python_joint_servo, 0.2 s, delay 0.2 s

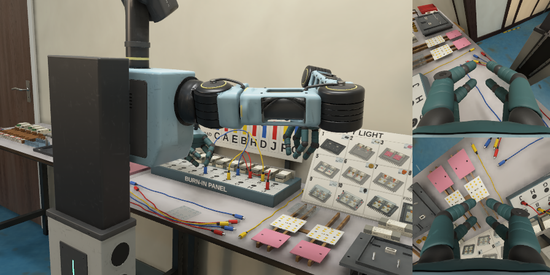R joints 105 80 -95 115 106 -100 -23, 379 -330 229, -13 11 -98, 51 86 2, 16, tips 19 -16 131, 19 16 131, -19 16 131, -19 -16 131. L joints 79 40 -98 106 140 -57 4, 317 -29 165, -52 -70 -49, -80 60 -1, 16, tips 19 16 131, 19 -16 131, -19 -16 131, -19 16 131. Torso joints 701. Base. Camera -658 -723 504, 80 56 -22, 58 -82 3
right.servo_j([1.825, 1.400, -1.662, 2.003, 1.844, -1.744, -0.405])
right.gripper.move(0.016)
right.move_thumb(0.019, -0.016, 0.131)
right.move_index(0.019, 0.016, 0.131)
right.move_middle(-0.019, 0.016, 0.131)
right.move_ring(-0.019, -0.016, 0.131)
left.servo_j([1.375, 0.695, -1.703, 1.849, 2.442, -0.999, 0.075])
left.gripper.move(0.016)
left.move_thumb(0.019, 0.016, 0.131)
left.move_index(0.019, -0.016, 0.131)
left.move_middle(-0.019, -0.016, 0.131)
left.move_ring(-0.019, 0.016, 0.131)
torso.move(0.701)
base.move(0.000, 0.000, 0.000)

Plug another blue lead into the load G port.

right.servo_j([1.828, 1.471, -1.655, 2.002, 1.867, -1.797, -0.389])
left.servo_j([1.002, 0.630, -1.656, 1.874, 2.436, -0.451, -0.018])
left.move_index(0.019, -0.015, 0.131)
